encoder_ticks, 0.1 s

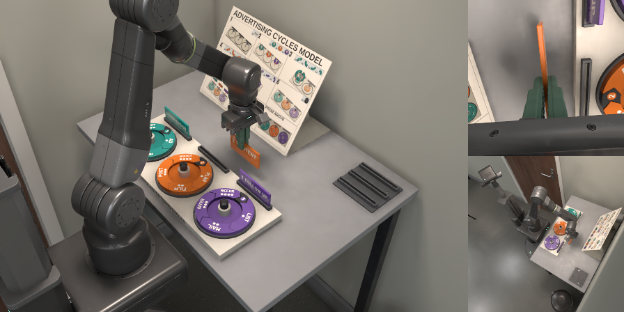R joints -16 32 100 0 48 106, 484 50 90, 0 0 -100, -100 0 0, 4. Torso joints 468. Base. Camera -210 -767 1040, 46 57 -68, 77 -63 0
1871,2410,3183,2044,2597,3251,4,468,0,0,2048

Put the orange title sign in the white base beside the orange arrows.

1797,2378,3237,2049,2577,3322,0,468,0,0,2048
